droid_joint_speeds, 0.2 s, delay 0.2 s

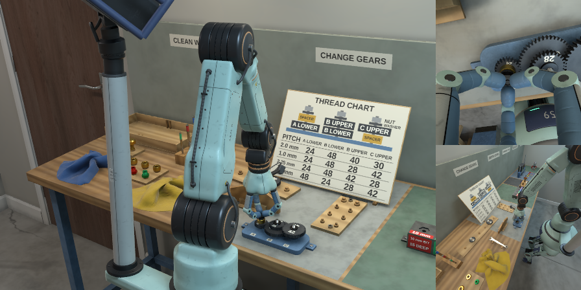R joints -14 11 134 -4 28 148, 316 79 56, 0 0 -100, -66 -75 0, 7, tips 0 -13 132, 10 5 133, -10 5 133. Torso joints 287. Base. Camera -774 -639 863, 72 56 -40, 59 -80 -7

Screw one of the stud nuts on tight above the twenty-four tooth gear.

[0.00, 0.00, 0.00, 0.00, 0.00, 0.00, 0.91, 0.000, -0.020, 0.005, 0.020, 0.015, 0.005, -0.020, 0.015, 0.005, 0.000, 0.000, 0.000, 0.00]
